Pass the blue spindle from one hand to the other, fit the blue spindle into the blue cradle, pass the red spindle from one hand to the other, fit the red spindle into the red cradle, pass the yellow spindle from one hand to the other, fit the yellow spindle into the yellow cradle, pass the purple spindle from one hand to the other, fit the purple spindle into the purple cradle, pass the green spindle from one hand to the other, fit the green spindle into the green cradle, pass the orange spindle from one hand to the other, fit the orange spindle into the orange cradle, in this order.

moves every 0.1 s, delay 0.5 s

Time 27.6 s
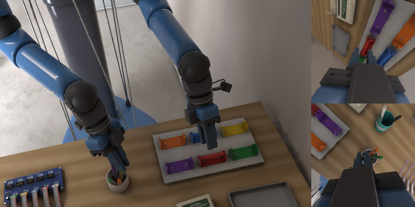C554 R476694336537584461457478413009e395638412 L535690351522585453467552579025e493638453

R501474503 L481488502497496509500
R501472503501501499500 L478487502496495510500
R501478503505504496500 L477486502496495511500
R502486502509507493500 L477485502496495512500
R502490501511509492500 L477486501497494512500
R503489501512510491500 L476486501497494512500
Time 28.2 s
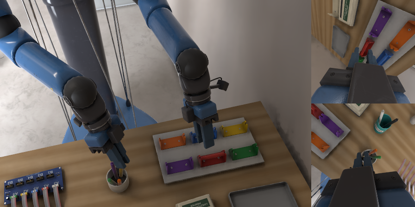C554 R477689337537584461457478413009e395638412 L532688351519586452461551576025e493638453

R503489501513510491500 L476486501497495512500
R504489502514509491500 L476485502497495512500
R505489502514509492500 L476485502498495512500
R506490502513510492500 L476485502498495512500
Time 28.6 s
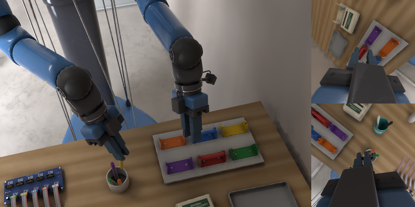C554 R477681338540585466449490415009e395638412 L522682352508585448446548570025e491638457

R507491502513510492500 L477486501498495512500
R508491502514509493500 L476486501498495512500
R509492502515509493500 L475487500498495512500
R510493502515509493500 L476490498499495512500
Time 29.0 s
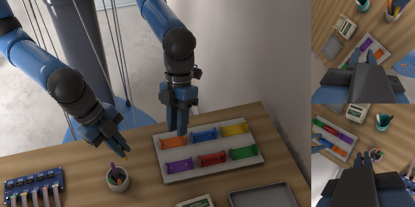C554 R479676339548585476437514423009e396638410 L511675353498583445433540563025e490638461

R510494503515509494500 L479497495499496511500
R510495502514509494500 L483502492499497509500
R509496502513508495500 L490505492499498506500
R508496502511506496500 L495506494499499504500
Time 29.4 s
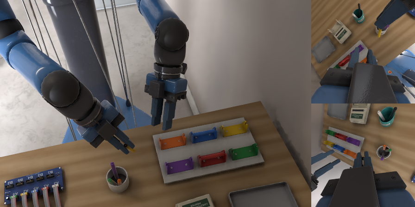C554 R482672339554583486430536439009e398637407 L501669353488581442422528556025e490637463

R505498501506503498500 L498504496
L500501499500500500500
hold
hold
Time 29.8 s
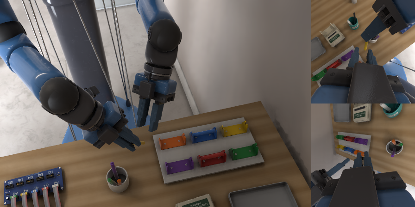C554 R486670340561579496427554459009e401637404 L492668351479577440415517551025e491637464

L498507495
L497514489501499500500
L497514489
L498510492
